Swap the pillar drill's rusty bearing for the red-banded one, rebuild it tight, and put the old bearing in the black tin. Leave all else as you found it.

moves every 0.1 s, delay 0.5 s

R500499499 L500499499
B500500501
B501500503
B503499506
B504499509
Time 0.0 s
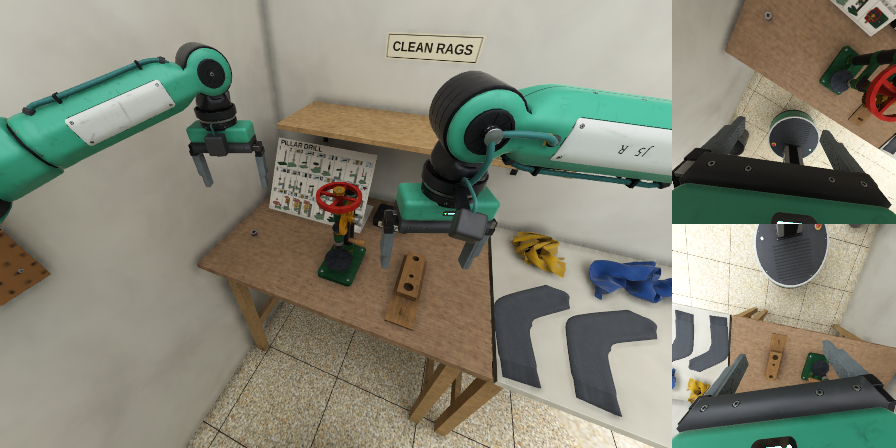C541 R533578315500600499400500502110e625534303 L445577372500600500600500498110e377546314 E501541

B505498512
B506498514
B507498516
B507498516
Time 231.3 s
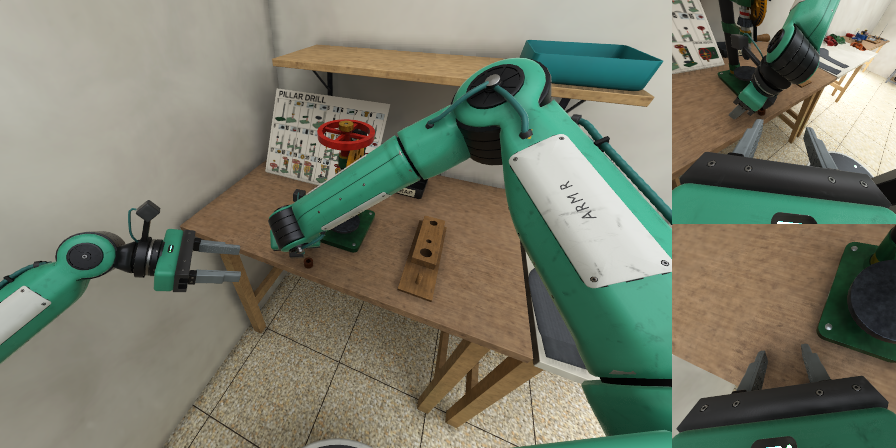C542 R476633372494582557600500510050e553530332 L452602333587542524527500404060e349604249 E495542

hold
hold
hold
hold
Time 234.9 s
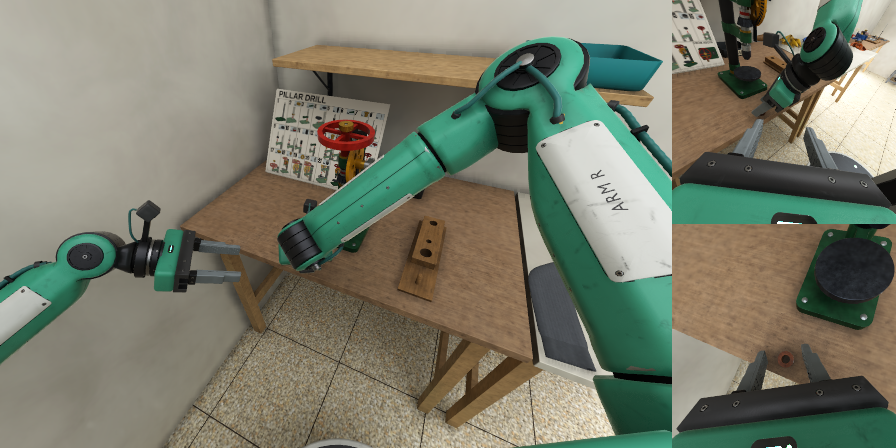C542 R482630359494582556600500510051e558526331 L452602333587542524527500404060e349604249 E495542

R501499499500500500460
hold
hold
hold
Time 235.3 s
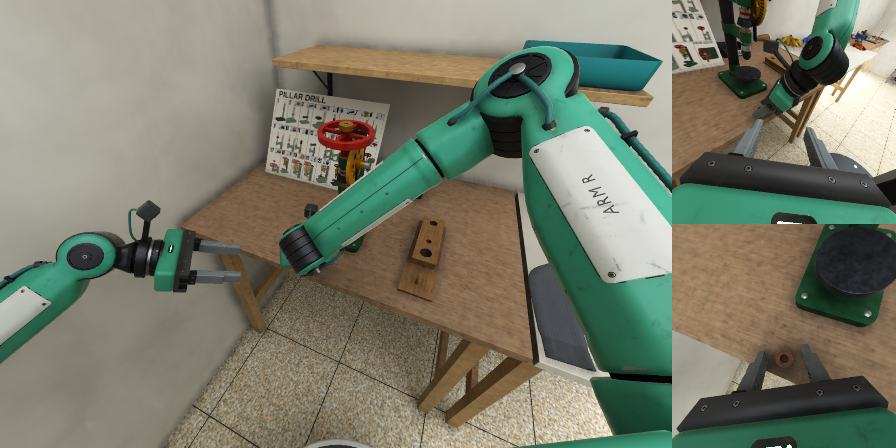C542 R483632359494582557600500510051e558527332 L452602333587542524527500404060e349604249 E495542

R501490499e499492497
R502480499
R510473498500501500500
R521472498
R535474498500502500500e533479489
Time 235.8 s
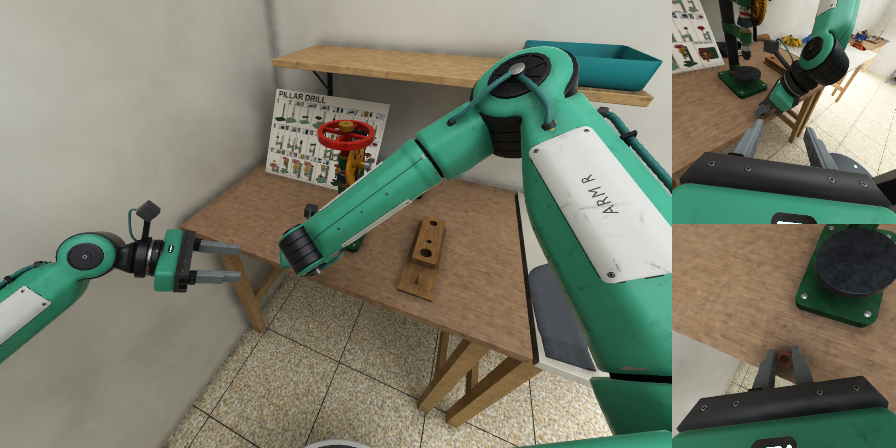C542 R483632359494582557599500510023e558527332 L452602333587542524527500404060e349604249 E495542

R547478499500503500500e542480487
R553482501500503500500e555493489
R555486504500503500500e563508491
R556489508500503500500e567519489
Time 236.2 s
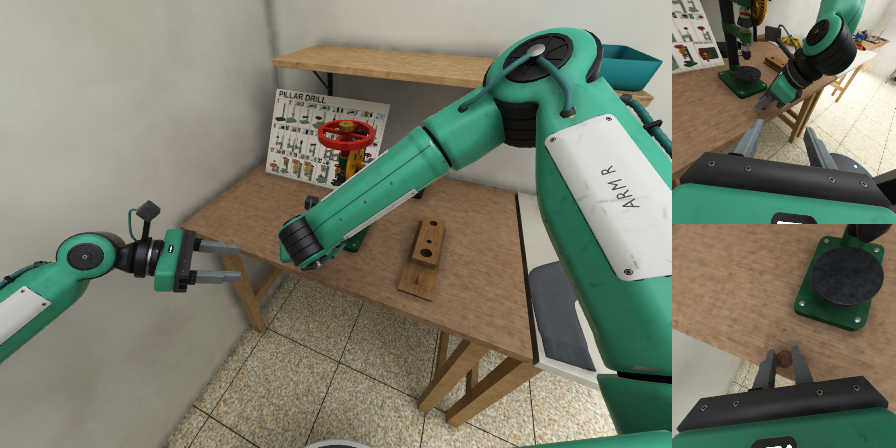C542 R485625359495582557600500509023e561522330 L452602333587542524527500404060e349604249 E495542

R555490512500504499500e562518485
R553492516500505499500e558520482
R551493521500505500500e550522481 L500499499
R549495526500505500500e546524481
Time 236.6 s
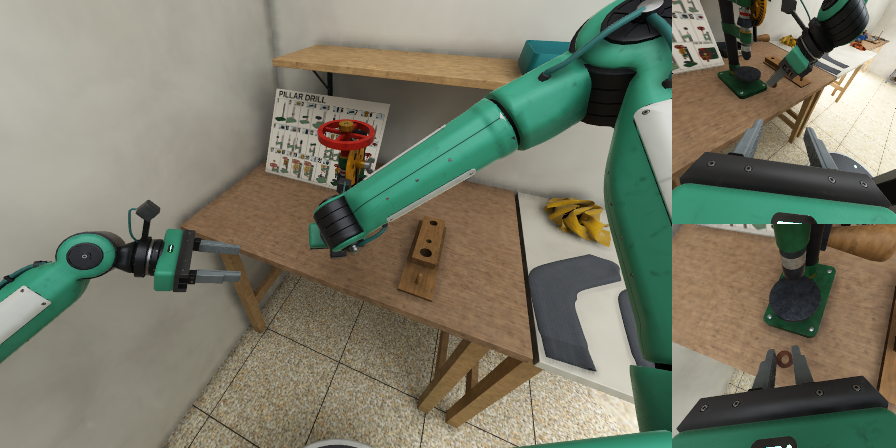C542 R503616359496582557600500506023e580515324 L452602333587542524527500404060e349604250 E495542

R546495531500505500500
R541497537501506500500
R536498542501506500500
R531500545500505500500
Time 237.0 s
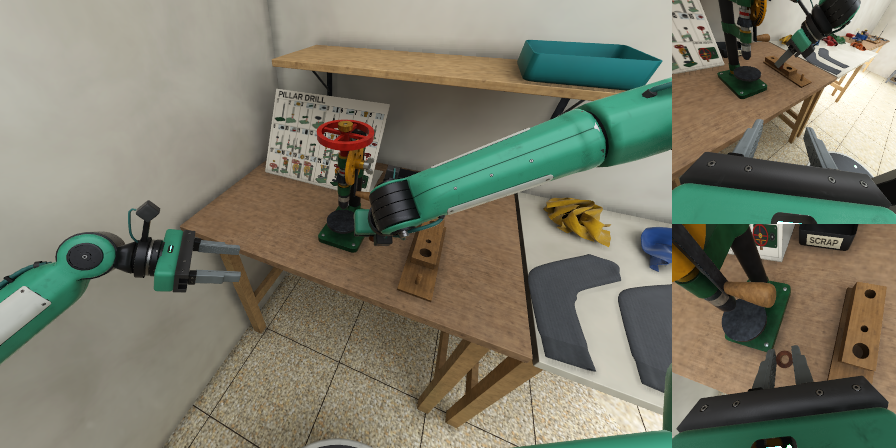C542 R526611363500582557600500500023e607522317 L452602333587542524527500404060e348604249 E495542

R525500547500505500500e493504507
R520501550501505500500e485503513
R515501551501505500500e481506517
R512503552501504500500e476509521
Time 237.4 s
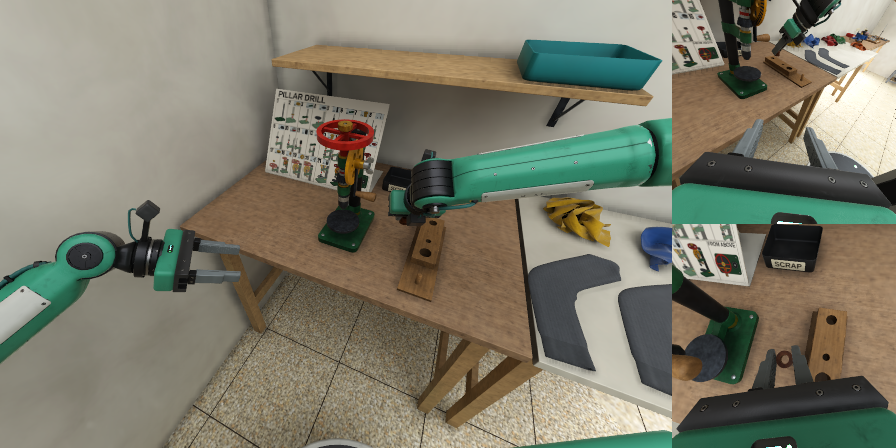C542 R546610377504582557600500492023e623530310 L451602333587542524527500404060e348604250 E495542

R509504554501504500500
R506505554500503500500
R503505553500503500500
R501505552
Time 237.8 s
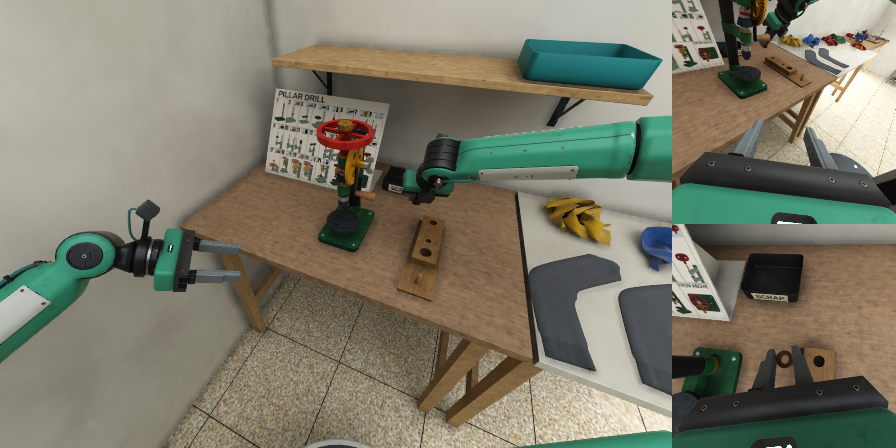C542 R558610398509582556599500485023e621532312 L451601333587542524527500404060e348604250 E495542

R500505550501502500500
R499504539
R498502525501501500500
R499500511
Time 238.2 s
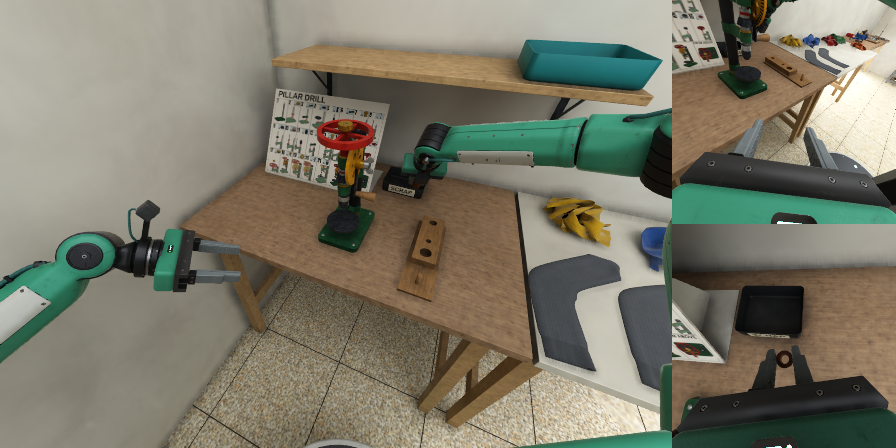C542 R563613419512582555598500479023e611538321 L451602333587542524527500404060e348604249 E495542

R499499502
R499498499501500500500
hold
R500499499
